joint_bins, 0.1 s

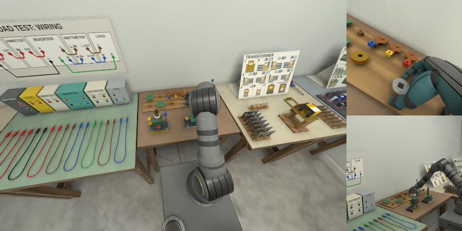R joints -7 39 -31 96 83 44 -66, 581 -48 15, 1 39 -92, 100 -2 0, 28, tips 13 12 105, 13 67 105, 5 37 61. Torso joints 476. Base. Head -10 52. Camera 14 146 613, 61 -11 -79, -17 -99 0

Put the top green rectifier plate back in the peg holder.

128 128 128 127 127 128 130 89 128 128 128 128 128 128 128 128 128 128 128 128 128 128 128
